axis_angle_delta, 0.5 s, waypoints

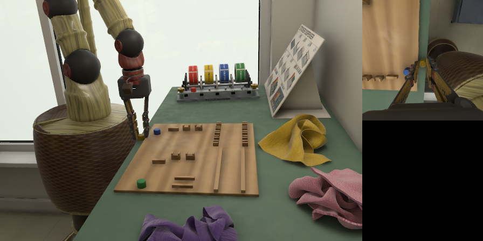R 294 -160 28, 0 0 -100, -99 -17 0, 20. Camera 690 -1101 450, -25 90 -36, 97 24 -7

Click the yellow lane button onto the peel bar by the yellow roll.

position: 0.0 0.0 1.1; gripper: 0.0
